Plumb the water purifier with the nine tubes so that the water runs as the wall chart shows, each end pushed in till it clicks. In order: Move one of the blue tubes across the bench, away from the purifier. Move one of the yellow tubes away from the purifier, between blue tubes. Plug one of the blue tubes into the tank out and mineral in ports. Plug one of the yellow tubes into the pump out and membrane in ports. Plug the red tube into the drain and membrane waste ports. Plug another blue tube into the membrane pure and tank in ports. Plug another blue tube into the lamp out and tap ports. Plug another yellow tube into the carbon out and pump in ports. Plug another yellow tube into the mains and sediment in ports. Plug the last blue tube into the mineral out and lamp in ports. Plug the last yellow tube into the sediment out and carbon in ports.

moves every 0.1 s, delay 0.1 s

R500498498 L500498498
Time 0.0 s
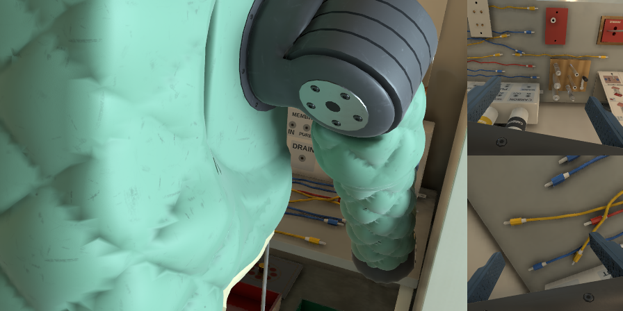C521 R611639600500600500416500555110e581629485 L462546648500600500416500555110e356509579

L503503495501502499500
L508511491504504498500
L511516488505505497500
L512518488505506497500
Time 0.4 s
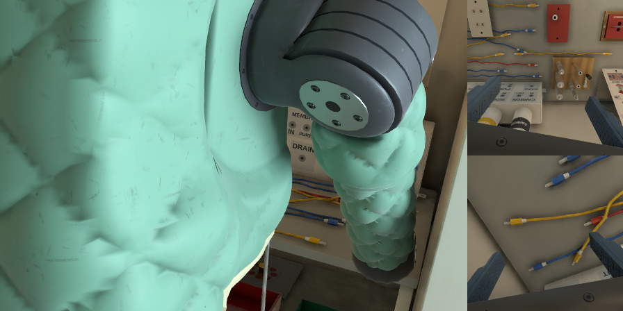C521 R611639600500600500416500555110e581629485 L464550646502600503419500558110e355510579

L513520486506507496500
L514522484507508495500
L516525481509510494500
L519527478510511492500
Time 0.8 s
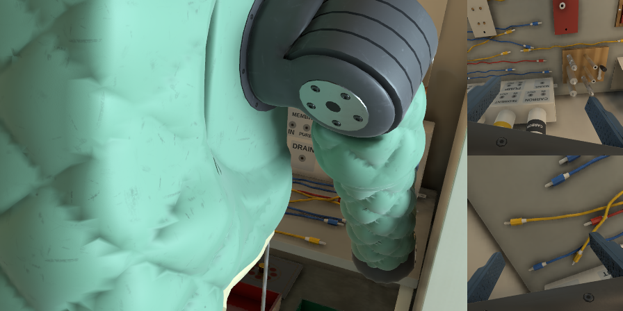C521 R611639600500600500416500555110e581629485 L469560641509599512426499567110e352514577

L519527475510512491500e491509493
L519525474511512491500e491511493
L519522474512512490500e491511492
L519520475512512490488e490513492
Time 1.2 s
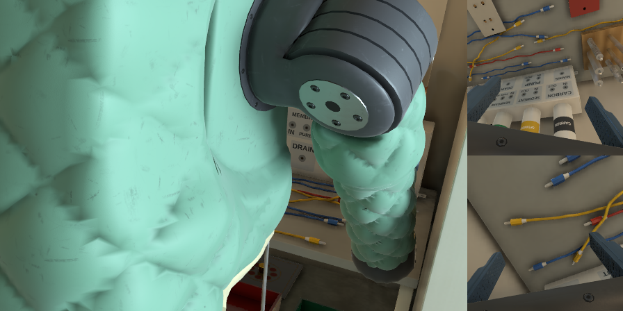C521 R611639600500600500417500555110e581629485 L477572631525594524438496578110e346519572

L518516475512512489500e488513490
L516513475512512489477e488510489
L514510476512511489500
L514506478512511489488
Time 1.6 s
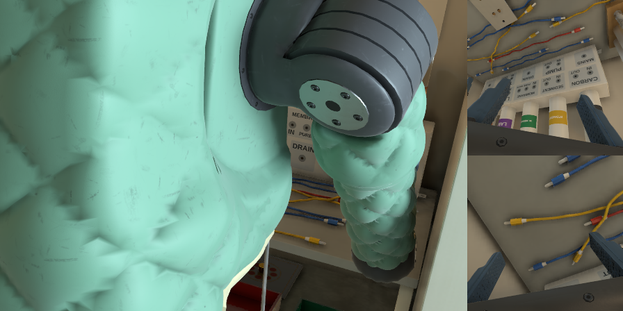C521 R611639600500600500416500555110e581629485 L484579621544583534452490587087e340524567

L513503479513511489500
L512501480513511489488
L511498482513511489500
L509496483513511490487
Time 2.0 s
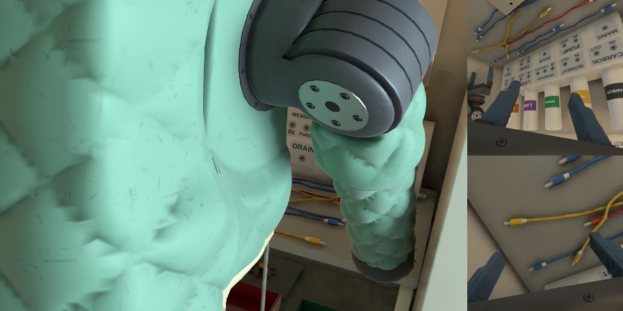C521 R611639600500600500417500555110e581629485 L489581613562568540464480591063e334528561

L508495484513511490500
L508494485513511491487
L507494485513511492500
L506494486513511492489
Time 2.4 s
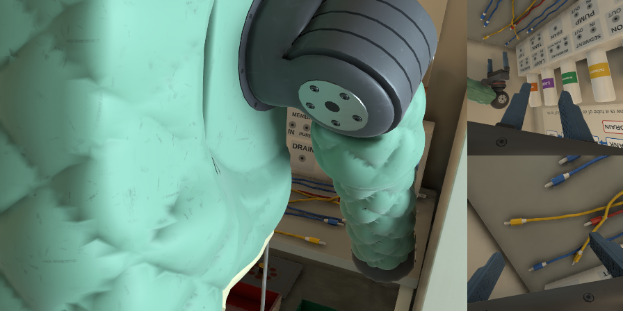C521 R611639600500600500417500555110e581629485 L493579606577550539475467591037e330530556

L505494486513512492500
L504494485514513493497
L504496485513514494500
L505497485513514495500
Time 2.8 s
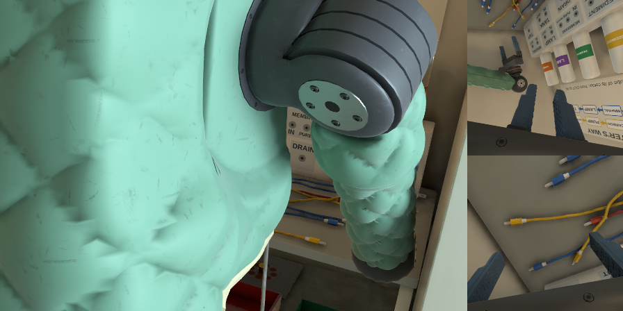C521 R611639600500600500416500555110e581628485 L494577601588534532487451586023e327532552

L504498487511512496500
L503500489508509498500
L502500491505507499500
L502499492505506499500
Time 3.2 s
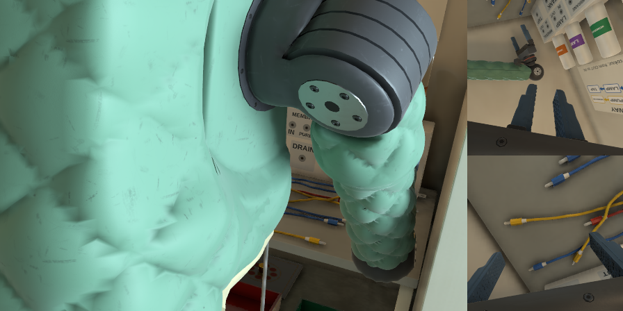C521 R611639600500600500416500555110e581628485 L496577596594525522498440580023e326532551

L501499492505506499500
L502501488506510499500
L502504484508514499500
L502506480510516500500
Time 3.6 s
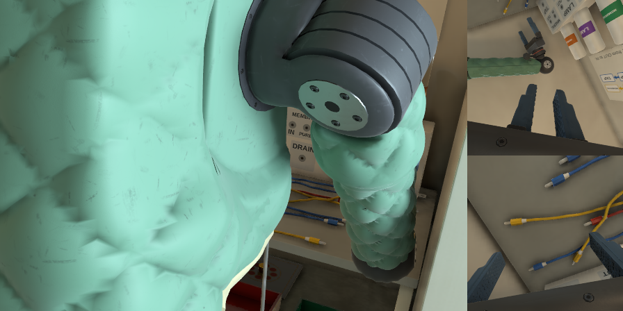C521 R611639600500600500417500555110e581628485 L496578592597522512506433574023e326532551

L503507479510517500500
L503508479509517501500
L502510478509518502500
L501511478509518502500
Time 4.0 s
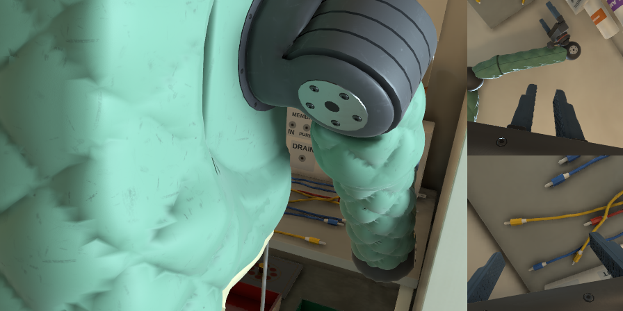C521 R611639600500600500416500555110e581628485 L497582584597522491523423560023e328532553

L501512477509518502500e512504514
L500513477508517503500e512504514
L499514477507518503500e513504515
L499513477507518503500
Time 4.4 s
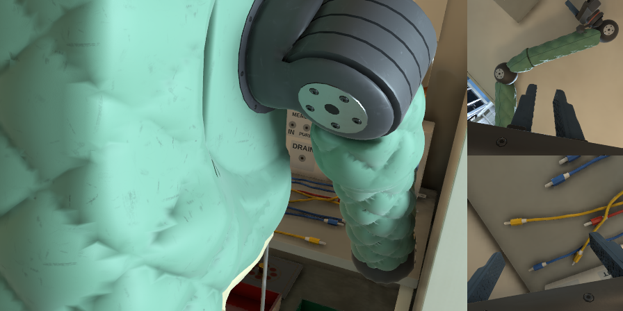C521 R611639600500600500417500555110e581629485 L497589575591528469539418542023e331533557

L499514477507518504500
L499513478507518504500
L498513478507518505500
L497514478507518505500
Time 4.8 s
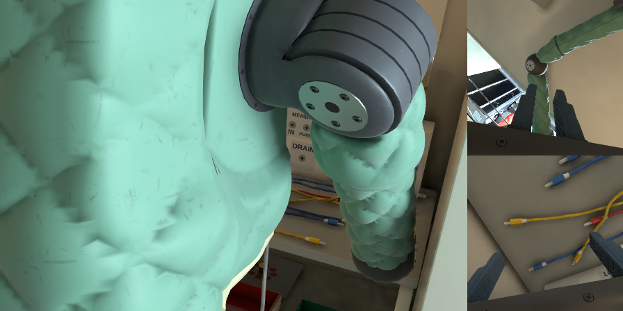C521 R611639600500600500417500555110e581629485 L496595566578536450552417521023e336534563

L497513479508518505500
L497512480507518505500
L497511481507518505500
L497510481508518505500
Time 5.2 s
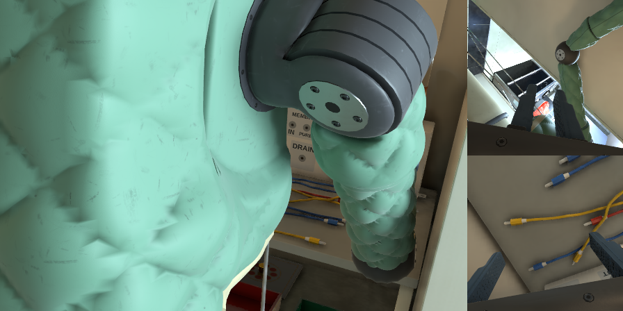C521 R611639600500600500417500555110e581629485 L494601558560547435560420497023e343535570

L497509482508518505500
L497508483508518505500
L497507484508517505500
L497506485508517505500
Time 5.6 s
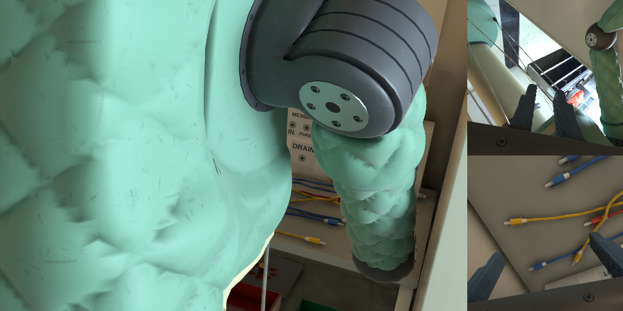C521 R611639600500600500417500555110e581629485 L493606551538559429561426472023e351535577

L498504487509517504500e526495520
L499502488510517504500
L498501489510516505500
L499500489510516504500
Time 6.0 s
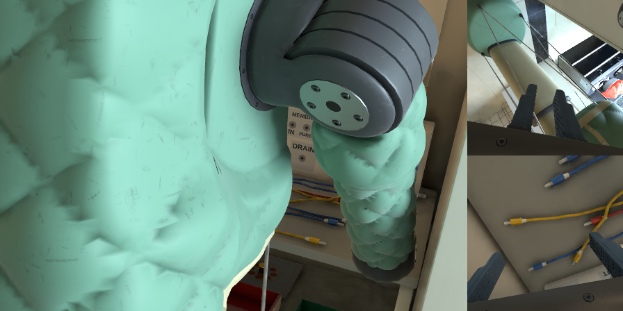C521 R611639600500600500416500555110e581629485 L492608546517570431555435447023e361533584

L500498490511516504500
L500496491511516504500
L501494492512516503500
L501494494511513503500
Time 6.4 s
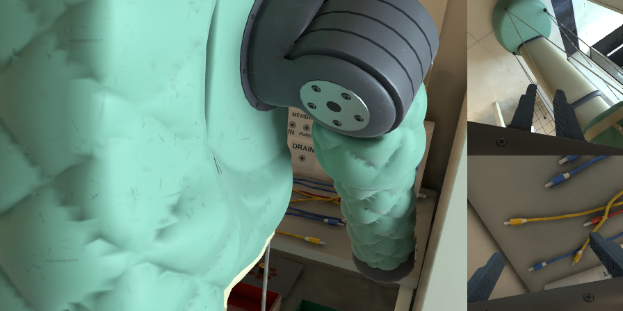C521 R611639600500600500416500555110e581629485 L491607543497581441543448426023e371531590

L501493495509510502500
L501493495507508501500e518490508
L501492496507508501500e517489508
L501492496507508501500e517493507
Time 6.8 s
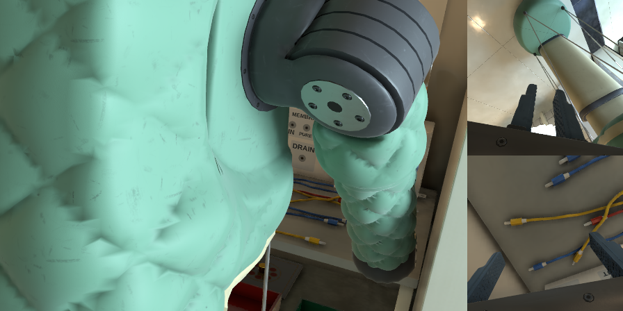C521 R611639600500600500417500555110e581629485 L492605541488588453532459415023e379527594

L502493496507507501500
L502495497505505501500
hold
hold
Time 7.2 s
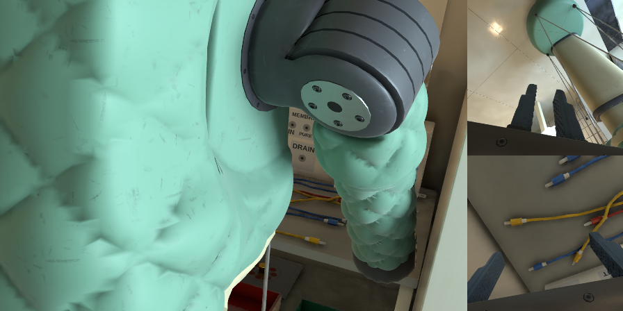C521 R611639600500600500416500555110e581629485 L492603541483591462524467409023e385524597

hold
hold
hold
L501498497
L501497496
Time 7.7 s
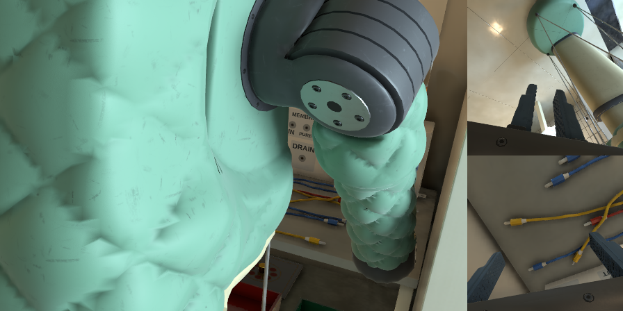C521 R611639600500600500416500555110e581629485 L492603541483591462525467409023e385524597

hold
hold
hold
B500501500
B500504498
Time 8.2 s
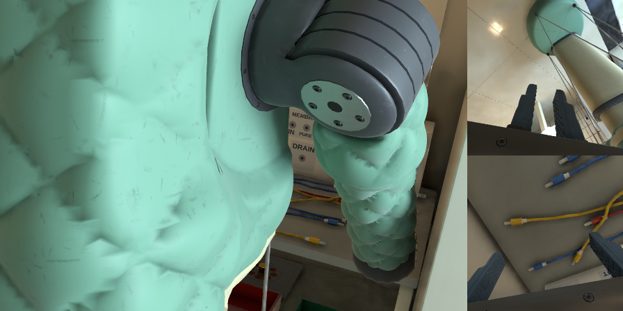C521 R611639600500600500417500555110e581629485 L492603540483591462525467409023e385523597

B500508497
B500512495
B500516493
B501521491
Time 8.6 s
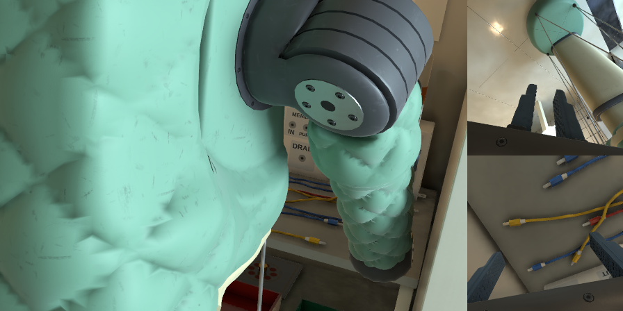C521 R610639600500600500417500556110e578629486 L491603542482591462524467409023e384524599

B501524490
B500528489
B501531487
B501535485
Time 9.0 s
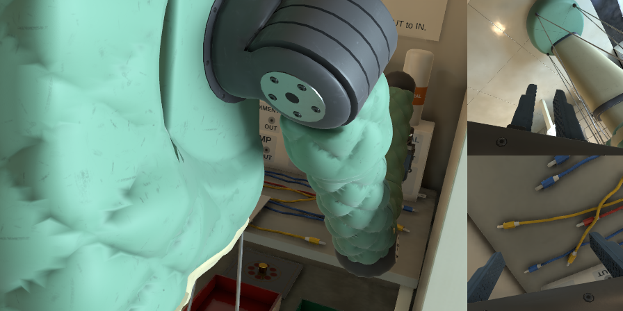C521 R606639602500600500419500558110e572629489 L486603547481591463521467408023e380524608

B501538484
R500499499 B501541483
B501545482
B501547481
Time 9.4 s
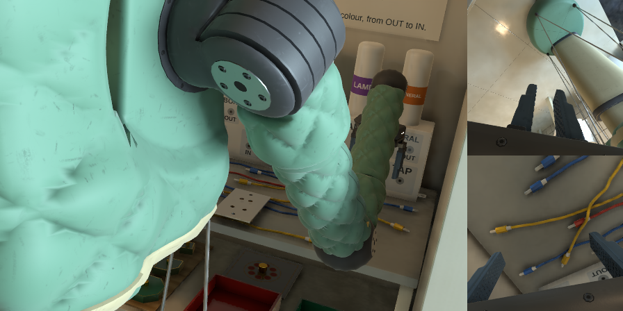C521 R602639605500600500422500562110e562629493 L479603556479591464517467407023e376523621

B502548480
B502551480
B501552479
B501552478
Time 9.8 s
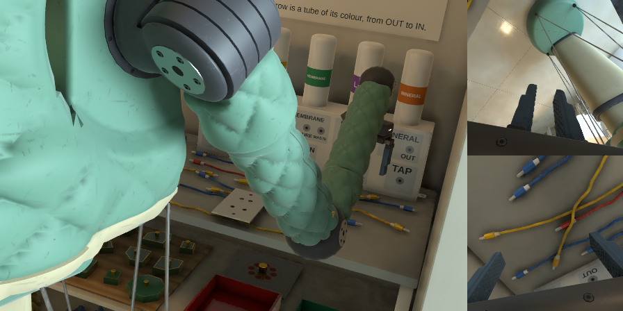C521 R596639610500600500425500566110e549628500 L470603568477591465511467406023e371523639

B502553478
B502553478
L501499498 B502555477
B501553479
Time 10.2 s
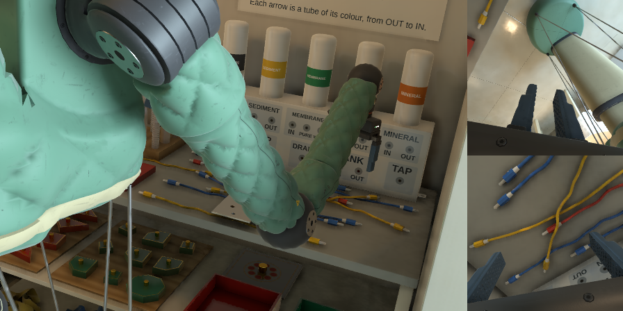C521 R589639614500600500430500571110e535629509 L461602581475591467505467406023e368523659

B501553479
B502553478
B502550479
B502548480
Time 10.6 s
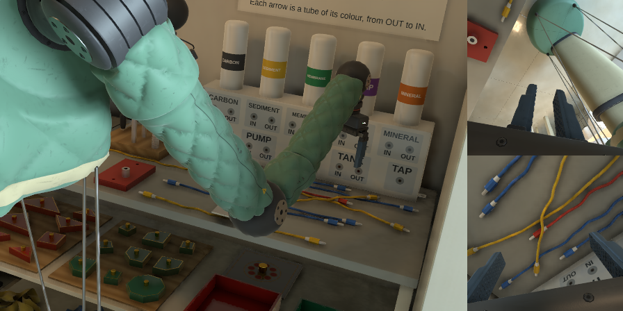C521 R583639620500600500435500576110e522629518 L452603596473591468499467406023e365524679

B501547481
B501545481
B501542482
B501539484
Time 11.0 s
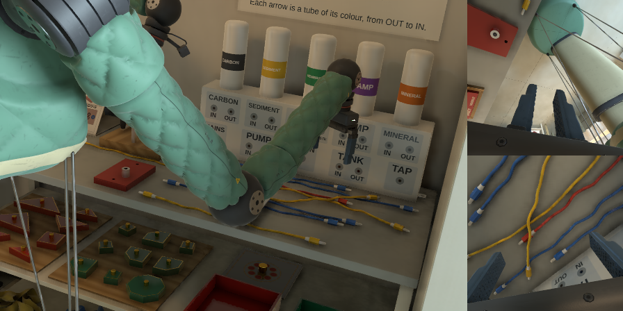C521 R578639625500600500439500580110e511629527 L446603609471591470493467406023e364523697

B501537485
B501533487
B501530488
B501527489
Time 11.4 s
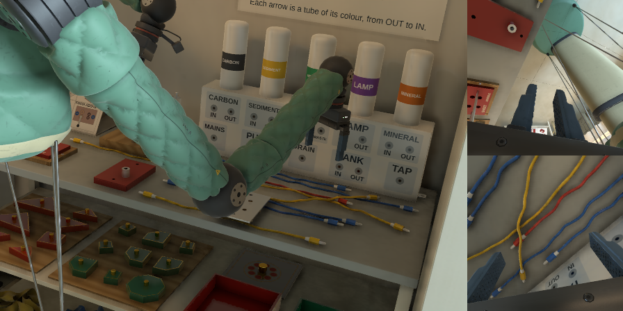C521 R574639630500600500443500582110e503629534 L442603619470591471489467406023e364523711

B501523490
B500518492
B500514494
B500510496
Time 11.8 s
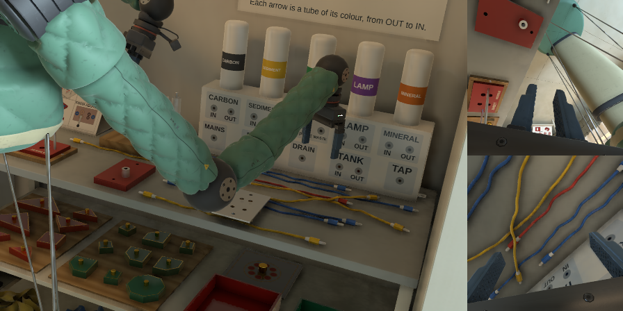C521 R572639633500600500445500584110e498629539 L439603626469591472486466407023e364523720

B500506498
hold
hold
hold
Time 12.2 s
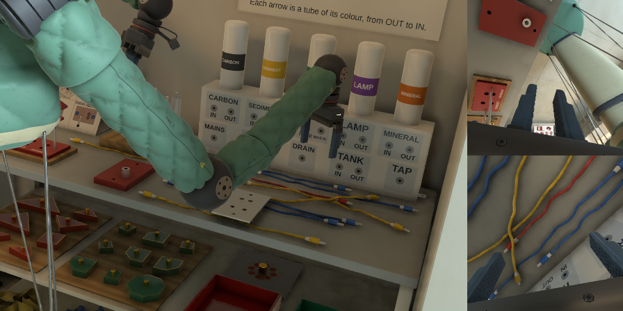C521 R571639634500600500446500584110e497629541 L439603628469591472485467407023e364523723

Re507494501
Re519491491
Re529487482
Re533484480
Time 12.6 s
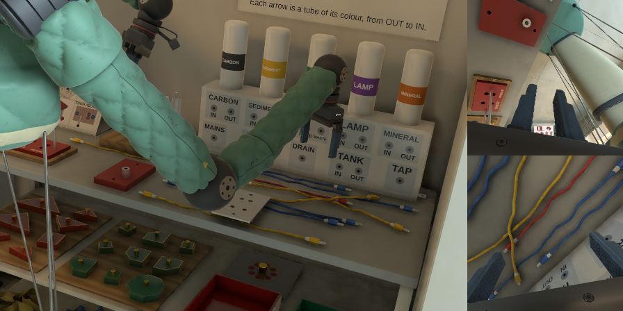C521 R571639634500600500446500584110e500628538 L439603628469591472485467407023e364524723

Re533482480
Re533480481
Re532477482
Re531475484
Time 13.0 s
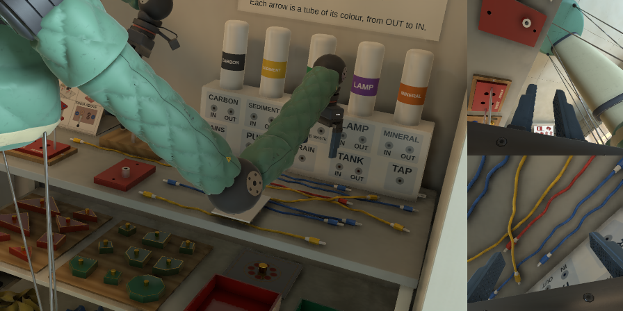C521 R571639634500600499446501584110e513622528 L439603628469591472485467407023e364524723

Re530473486
Re530472487
Re529470489
Re527468491
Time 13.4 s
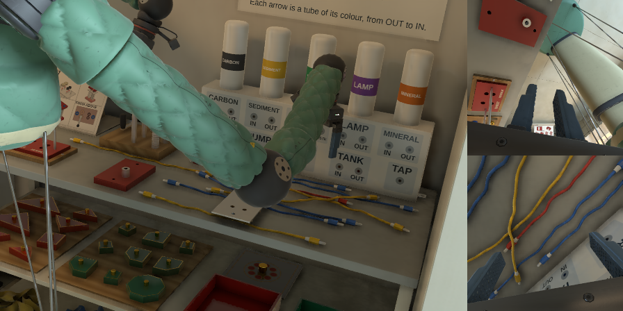C521 R571639634501600499446501584110e525612519 L439603628469591472485467407023e363524723

Re526466493
Re524465495
Re523465496
Re521464499
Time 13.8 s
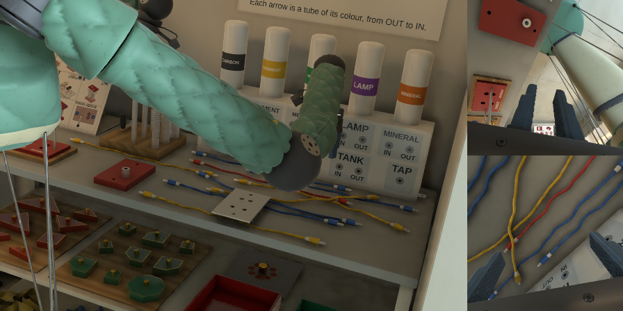C521 R571639634501600499446501584110e537599512 L439603628469591472485467407023e363524723

Re519463501
Re517462503
Re516462504
Re514463507
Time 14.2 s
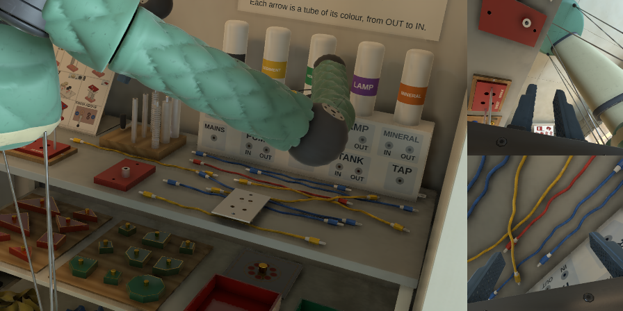C521 R571639634500600499446501584110e546583509 L439603628469591472485467407023e363523723

Re512462508
Re510462511
Re508462512
Re506465515
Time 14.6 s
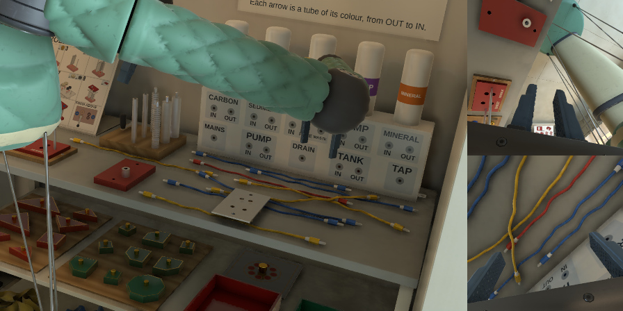C521 R571639634500600500446500584110e552566509 L439603628469591472485467407023e363524723

hold
hold
hold
hold
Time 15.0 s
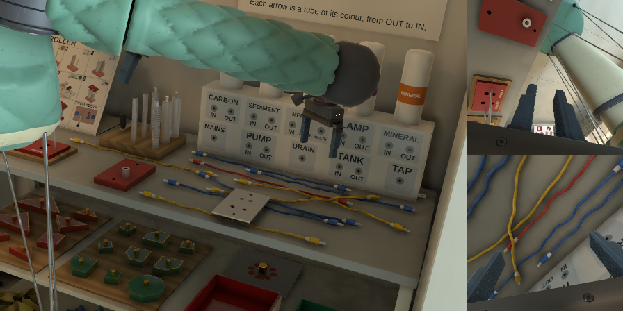C521 R571639634500600500446500584110e554556510 L439603628469591472485467407023e363524723

R499499498
R499499497500501500487 L500500499
R501500494500503498500 L505503499502502501500
R504502490501506495460 L511508499503504502500
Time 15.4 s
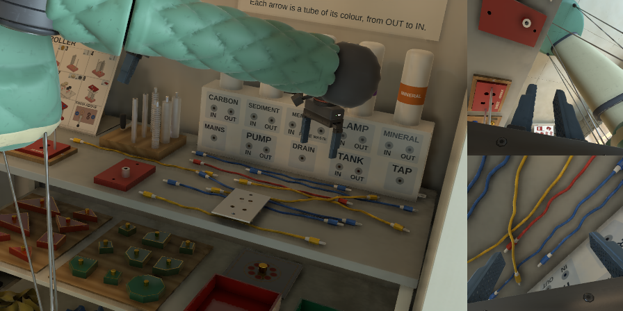C521 R571639633500600500447500585110e554556510 L439603628469591472485467407023e363524723

R508505483501510492469e501500494 L520514500505507503500
R511507477501513490465e502499491 L526519501507509503500
R512507475501515489500e502500490 L530522501508510504500
R511508475501516489482 L530523501508510504500
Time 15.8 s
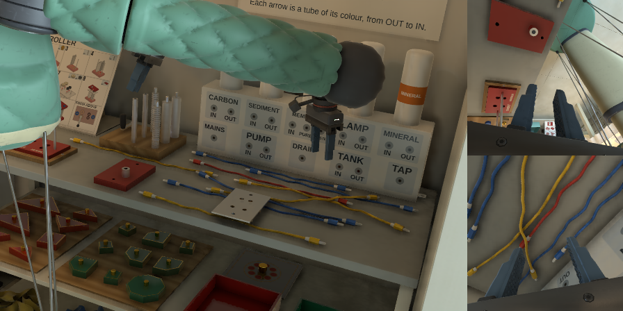C521 R574641627511599500459505591045e555555504 L447609628463591482478472407023e379524721

R510507475501516488500 L529522502508509503500
R510507475501515488496 L529521502508510503500
R510506475501515488500 L529521502508510504500e556503482
R510507475501515488500e499504501 L530522502508510504500e554504480
